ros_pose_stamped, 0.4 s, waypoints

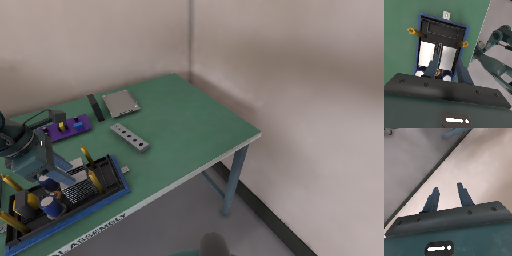R 306 -412 1070, 41 -1 -91, 89 22 40, 43. L 348 348 919, 17 -20 -97, -76 -65 0, 42. Base. Head 6 41. Camera 113 8 1299, 75 8 -65, 10 -99 0
right_pose: {position: {x: 0.3057, y: -0.4118, z: 1.0700}, orientation: {x: 0.613, y: 0.761, z: 0.129, w: 0.168}}
right_gripper: {position: 0.0435}
left_pose: {position: {x: 0.3478, y: 0.3485, z: 0.9189}, orientation: {x: 0.900, y: -0.415, z: 0.120, w: 0.055}}
left_gripper: {position: 0.0416}
base: {forward: 0.0000, left: 0.0000, turn_left: 0.000}
head: {pan: 0.102, tilt: 0.709}

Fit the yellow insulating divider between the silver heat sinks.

right_pose: {position: {x: 0.3056, y: -0.4117, z: 1.0700}, orientation: {x: 0.613, y: 0.761, z: 0.129, w: 0.168}}
left_pose: {position: {x: 0.3476, y: 0.3484, z: 0.9316}, orientation: {x: 0.900, y: -0.415, z: 0.120, w: 0.055}}
base: {forward: 0.0001, left: 0.0000, turn_left: 0.000}
